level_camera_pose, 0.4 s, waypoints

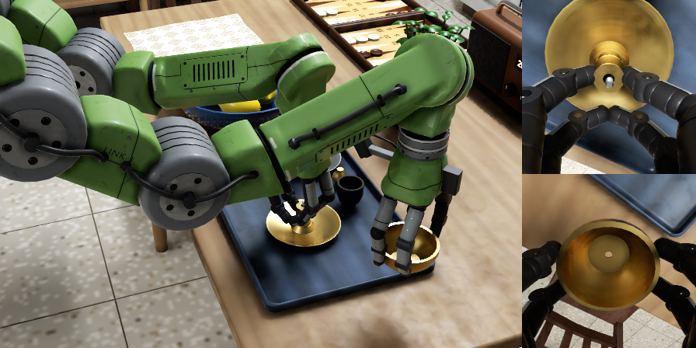R 189 631 731, 0 100 0, 58 0 81, 72, tips 19 -44 147, 18 43 147, -18 43 147, -18 -44 147. L 50 704 889, 0 100 0, 78 0 -62, 13, tips 19 14 146, 18 -15 146, -18 -6 143, -18 6 143. Camera 754, -1 58 82, 100 1 0
R547658433500600500558500581072t500500500i500500500m500500500r500500500 L513676472500600500578500438013t500500500i500500500m500500500r500500500

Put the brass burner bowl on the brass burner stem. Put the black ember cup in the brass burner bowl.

R547658433500600500558501581057t500504500i501493499m501493500r501507500 L513676472500600500579500438018t500503500i500497500m500497500r500503500
